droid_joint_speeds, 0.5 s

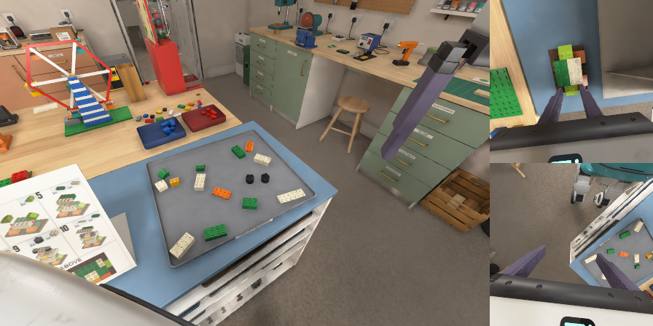R joints 109 36 -73 97 -69 115 -111, 410 -162 1188, 0 0 -100, 0 100 0, 128. L joints 49 102 -102 47 -44 61 -106, 101 805 857, 0 0 -100, -62 -79 0, 42. Torso joints 396. Base. Head 20 45. Camera 147 28 1368, 66 24 -71, 34 -94 0

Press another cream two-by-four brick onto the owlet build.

[0.01, -0.01, 0.00, -0.01, 0.00, 0.00, 0.00, 0.00, -0.20, 0.24, 0.62, 0.77, -0.54, -0.01, 0.85, 0.65, -0.003, 0.000, 0.000, 0.000, 0.00, 0.00]
